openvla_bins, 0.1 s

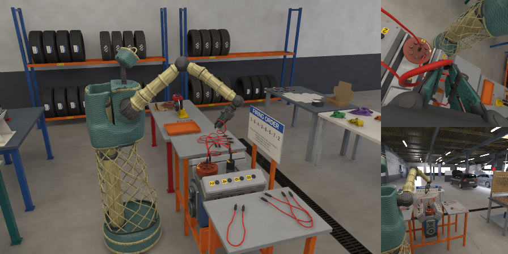R 211 -19 2087, -54 71 46, -31 -68 67, 15. Base. Camera 1128, -1 -93 -37

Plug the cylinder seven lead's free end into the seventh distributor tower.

134 137 110 116 142 134 0 128 128 128
